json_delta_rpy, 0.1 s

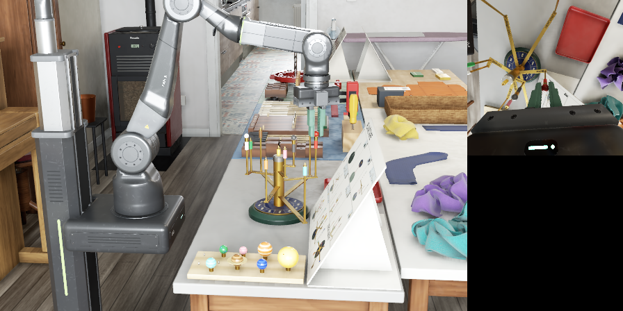R 567 -54 1000, 0 0 -100, 94 34 0, 14. Camera 566 -1750 1435, -12 95 -28, 99 12 -2

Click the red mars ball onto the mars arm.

{"arm": {"position": {"x": 0.8, "y": 0.3, "z": 0.1}, "grip": 0.22}}
